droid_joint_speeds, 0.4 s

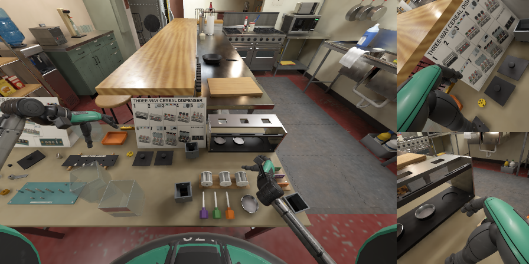R joints -22 27 -14 116 -33 -50 122, 426 -262 900, 66 28 -70, 45 -89 7, 89, tips 15 -5 124, 24 99 126, 7 99 125, -10 41 66, -22 39 59. L joints 6 50 12 106 65 -79 -19, 454 385 1066, 1 1 -100, -90 43 0, 96, tips 15 12 123, 21 -106 124, 4 -106 125, -13 -107 122, -28 -104 102. Torso joints 397. Base. Head 0 45. Camera 87 0 1458, 70 0 -71, 0 -100 0

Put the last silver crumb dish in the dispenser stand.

[-0.79, 0.01, 0.09, 0.42, -0.48, 0.18, 0.32, 0.07, 0.000, 0.000, 0.000, 0.000, 0.000, 0.000, 0.000, 0.000, 0.000, 0.000, 0.000, 0.000, 0.000, 0.000, 0.000, 0.00, 0.00, 0.00, 0.00, 0.00, 0.00, 0.00, 0.00, 0.000, 0.000, 0.000, 0.000, 0.000, 0.000, 0.000, 0.000, 0.000, 0.000, 0.000, 0.000, 0.000, 0.000, 0.000, -0.001, 0.000, 0.000, 0.000, 0.00, 0.00]
